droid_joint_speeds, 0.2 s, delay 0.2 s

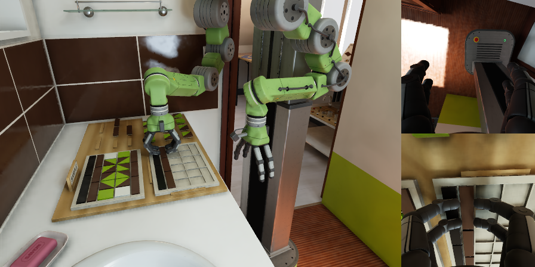R joints -35 -28 70 64 132 133 -3, 378 11 23, 0 1 -100, -98 18 0, 20, tips 18 -19 130, 18 16 130, -18 16 130, -18 -18 131. L joints 2 -63 11 146 142 115 -130, 125 200 6, 0 0 -100, 0 -100 0, 126, tips 18 74 147, 18 -74 147, -18 -74 147, -18 74 147. Torso joints 730. Base. Camera 582 801 456, -37 -83 -41, -91 41 -2

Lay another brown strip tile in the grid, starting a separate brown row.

[0.02, -0.05, 0.16, -0.02, -0.11, 0.16, -0.13, 0.76, 0.000, 0.005, 0.000, 0.000, 0.005, 0.000, 0.000, 0.000, 0.000, 0.000, 0.000, 0.000, 0.00, 0.00, 0.00, 0.00, 0.00, 0.00, 0.00, 0.00, 0.000, 0.000, 0.000, 0.000, 0.000, 0.000, 0.000, 0.000, 0.000, 0.000, 0.000, 0.000, 0.000, 0.000, 0.000, 0.00]
